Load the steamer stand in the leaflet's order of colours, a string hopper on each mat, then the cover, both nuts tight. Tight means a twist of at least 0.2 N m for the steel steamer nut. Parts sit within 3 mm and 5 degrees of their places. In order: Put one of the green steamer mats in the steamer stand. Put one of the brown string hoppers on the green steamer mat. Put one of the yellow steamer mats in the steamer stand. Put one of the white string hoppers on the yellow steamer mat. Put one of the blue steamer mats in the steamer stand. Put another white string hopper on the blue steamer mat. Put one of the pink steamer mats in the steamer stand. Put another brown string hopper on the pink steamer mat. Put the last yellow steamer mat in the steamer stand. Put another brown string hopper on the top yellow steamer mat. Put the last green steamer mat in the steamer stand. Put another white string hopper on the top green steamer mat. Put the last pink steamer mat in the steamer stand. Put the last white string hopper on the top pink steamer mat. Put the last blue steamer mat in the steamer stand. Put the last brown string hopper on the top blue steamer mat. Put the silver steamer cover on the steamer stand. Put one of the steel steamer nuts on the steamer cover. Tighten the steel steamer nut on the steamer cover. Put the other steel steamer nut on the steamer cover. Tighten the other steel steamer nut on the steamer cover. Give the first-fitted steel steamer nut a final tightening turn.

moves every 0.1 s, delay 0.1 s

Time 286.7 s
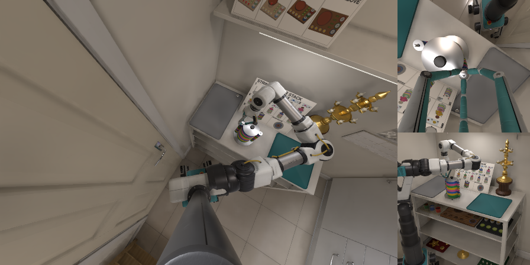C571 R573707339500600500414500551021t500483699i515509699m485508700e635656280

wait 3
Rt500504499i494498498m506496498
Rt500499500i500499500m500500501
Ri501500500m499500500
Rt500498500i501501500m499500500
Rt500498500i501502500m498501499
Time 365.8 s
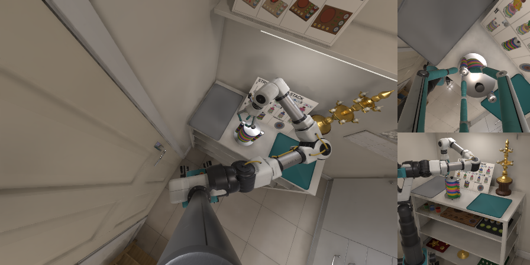C571 R573701338500600500596500471036t500476700i521512699m479512699e635657282

R499507500
R499508499
R499507499
R498505499
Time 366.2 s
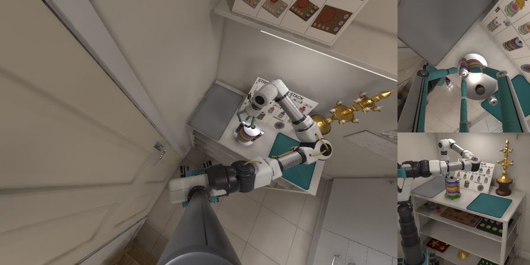C571 R573703338500600500596500471036t500476700i521512699m479512699e635657281

hold
hold
hold
hold
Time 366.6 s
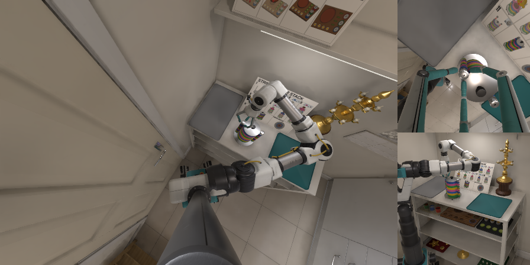C571 R573705338500600500596500471036t500476700i521512699m479512699e635656281

Rt500505500i496498500m504498500
hold
Rt500505500i496498500m504498500
Rt500504500i496498500m504498500
Rt500504499i496497499m503498499
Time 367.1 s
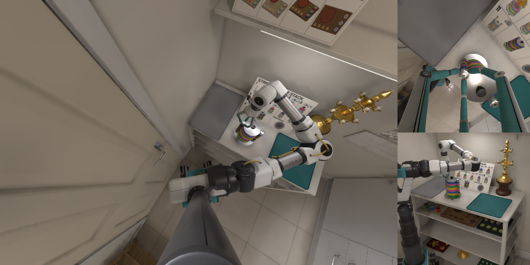C571 R573705338500600500596500471025t500482700i517510700m484510699e635656280

Rt500509497i488493496m511493496
Rt500514495i483490493m516490494
Rt500511496i485492494m514492495
Ri487493495m512493496
Rt500509497
hold
Rt500510497
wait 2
R499498499500507500500
R499498499500514500500
R499498499500519500500
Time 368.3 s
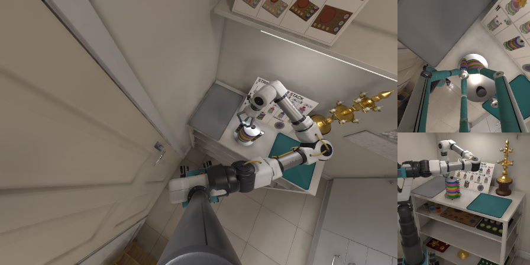C571 R573705338500600500595500468021t500484699i515508699m486509699e635656280

R499498499500521500500i486495495m511491495
R499498499500521500500i484495495m512490495
R499498499500521500500t500512496i482495494m513488494
R499498499500522500500t500514495i479494492m515487493
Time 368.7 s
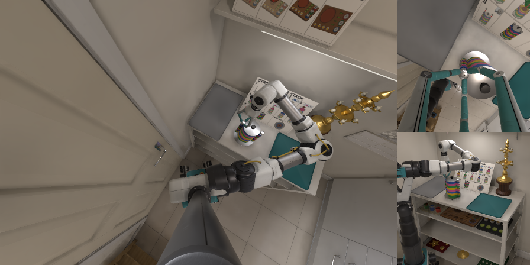C571 R573705338500600500585500448021t500484699i516507699m486510699e635656280

R499498498500522500500i478493492m516486493
R499498498501522500500t500514495
R499498498501522500500t500515495i478492492m517485492
R498498498500522500500
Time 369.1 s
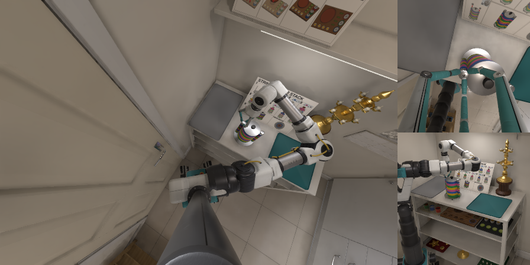C571 R573705338500600500570500429021t500484699i515508699m486510699e635656280

R498498499500522500500
R498498499500521500500i477493492
R498498499500521500500
R498498499500522500500
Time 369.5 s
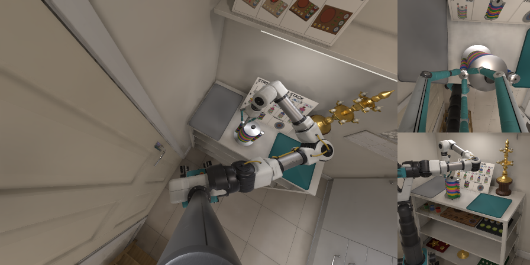C571 R573705338500600500551500414021t500484699i515508699m486510698e635656280

R498498499500522500500
R499498499500522500500i479490492m515484492
R499498499500522500500
R499498499500522500500
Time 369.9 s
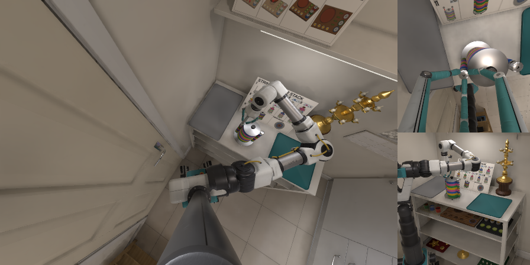C571 R573705338499600500529500404020t500484699i513510699m487510698e635656280

R498498499500522500500
R498498499500521499500
R498498499500521499500
R499498499500522500500i480490492m514483493
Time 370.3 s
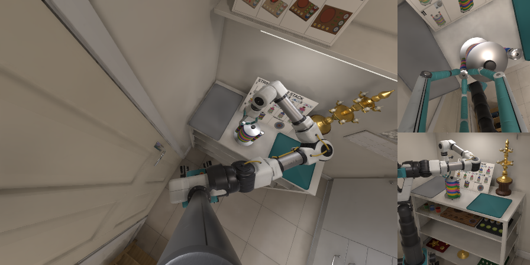C571 R573705338500600500505500400020t500484699i514510699m487510698e635656280

R499498499500522500500
R499498499500522500500
R499498499500522500500
R499498499500522500500
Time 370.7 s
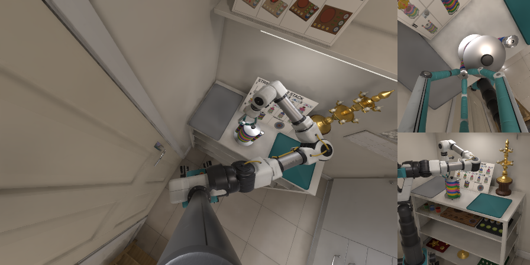C571 R573705338500600500481500402020t500484699i514509699m487510698e635656280

R499498499500521500500
R498498499500517500500t500515495i480490492m514482492
R498498499500513500500
R499498499500510500500
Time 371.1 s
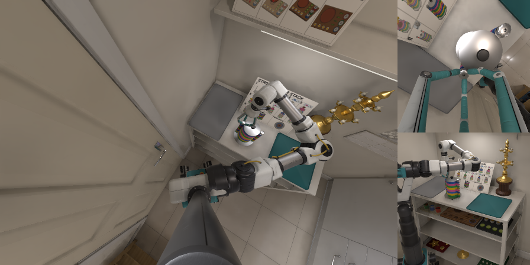C571 R573705338500600500460500408020t500484699i514509699m487510698e635656280

R499498499500508500500
R499498499500508500500
R499498499500508500500m513481492
R499498499500508500500
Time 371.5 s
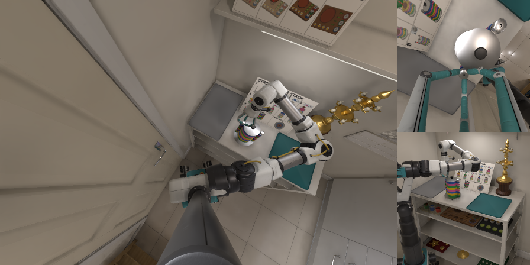C571 R573705338500600500452500412020t500484699i514509699m487510698e635656280

R499498499500508500500
R499498499500508499500
R499498499500507499500i479490491m513480492
R499498499500507500500
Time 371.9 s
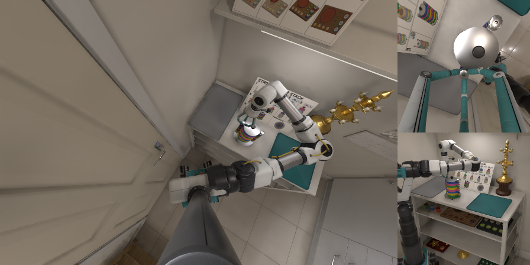C571 R573705338500600500445500417020t500484699i514509699m487509698e635656280

R499498499500507500500
R499498499500508500500
R499498499500508500500t500516495m514479492
R499498499500508500500
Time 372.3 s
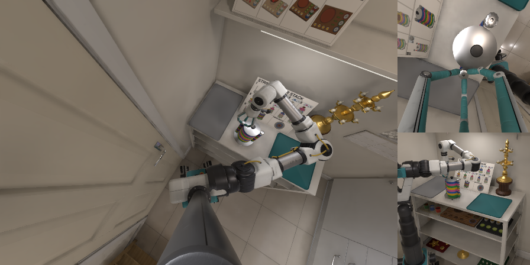C571 R573705338500600500439500421020t500484699i514508699m487509698e635657280

R499498499501508500500
R499498499501508500500
R499498499500508500500i479491492m512479492
R499498499500508500500
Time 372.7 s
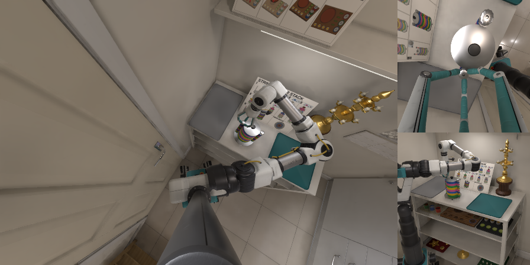C571 R573705338500600500432500426020t500483699i514508699m487509698e636656280

R499498499500508500500
R499498499500508500500
R499498499500507500500t500516495i480492492m511479492
R499498499500508500500
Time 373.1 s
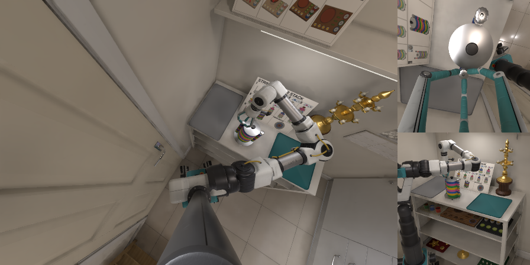C571 R573705338500600500426500432020t500483699i514508699m487509698e636656280

R499498499500508500500
R499498499500512500500
R499498499500516500500
R499498499500516500500
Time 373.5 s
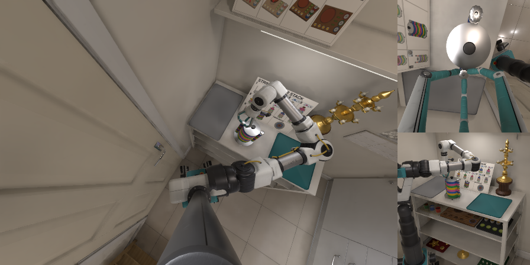C571 R573705338500600500420500440020t500483699i514508699m487509698e636656280

R499498499500513500500
R499498499500510500500
R499498499500508500500
R499498499500508500500
